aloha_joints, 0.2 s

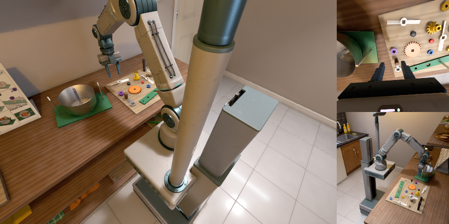R joints 2 30 0 95 0 64 6, 560 -17 165, -14 1 -99, -14 -99 1, 46. Torso joints 509. Base. Camera -166 336 678, 43 -52 -74, -72 -69 6
[0.042, 0.516, 0.007, 1.652, 0.005, 1.112, 0.104, 0.42, 0.509, 0.000, 0.000, 0.000]

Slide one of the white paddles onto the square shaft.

[0.132, 0.543, -0.011, 1.658, -0.005, 1.115, -0.014, 0.42, 0.509, 0.000, 0.000, 0.000]
